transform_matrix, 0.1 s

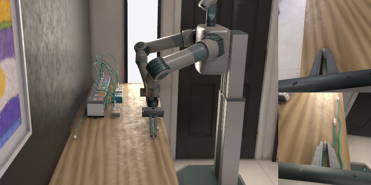R 435 -194 17, -1 -71 -70, -100 2 0, 12. L 431 412 17, 0 71 -70, 100 0 0, 11. Base. Camera 536 2262 827, -1 -96 -29, -100 1 1
right matrix: -0.013 -1.000 -0.013 0.435 -0.705 0.018 -0.709 -0.194 0.709 0.000 -0.705 0.017; gripper: 0.012
left matrix: -0.001 1.000 -0.001 0.431 0.704 0.002 0.710 0.412 0.710 0.000 -0.704 0.017; gripper: 0.011
base: 0.000 0.000 0.000

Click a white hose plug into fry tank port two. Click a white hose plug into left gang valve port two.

right matrix: -0.012 -1.000 -0.013 0.435 -0.706 0.018 -0.708 -0.194 0.708 0.001 -0.706 0.017; gripper: 0.000
left matrix: 0.001 1.000 -0.003 0.431 0.707 0.002 0.708 0.411 0.708 -0.003 -0.707 0.018; gripper: 0.000
